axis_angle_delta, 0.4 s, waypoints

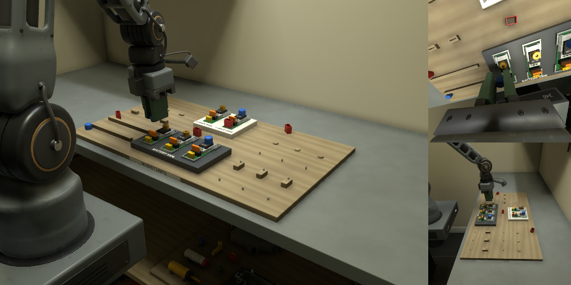R 412 78 85, 8 -2 -100, -19 -98 1, 17. Base. Camera -215 -549 426, 72 54 -43, 59 -81 -2

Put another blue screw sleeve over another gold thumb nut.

position: 1.1 -6.8 0.1; rotation: -0.11 -0.46 -0.88 12.3; gripper: 1.1
base: 0.0 0.0 0.0
